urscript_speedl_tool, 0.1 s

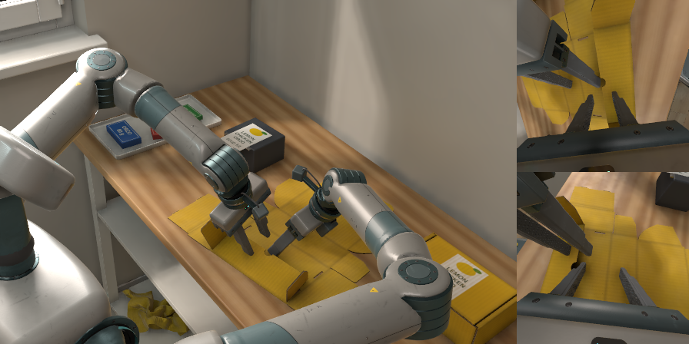R 96 1015 1134, -36 86 35, 69 0 73, 80. L 25 995 1113, 25 93 27, -64 36 -68, 44. Base. Camera 1034, 2 59 81, 100 -3 0

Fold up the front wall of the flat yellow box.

speedl(in_tool([-0.002, 0.004, 0.002, 0.00, 0.00, 0.00]), a=5) # right
rq_move(91) # right
speedl(in_tool([0.003, 0.030, -0.150, -0.07, 0.01, 0.03]), a=5) # left
rq_move(167) # left
set_base([0.000, 0.000, 0.00])
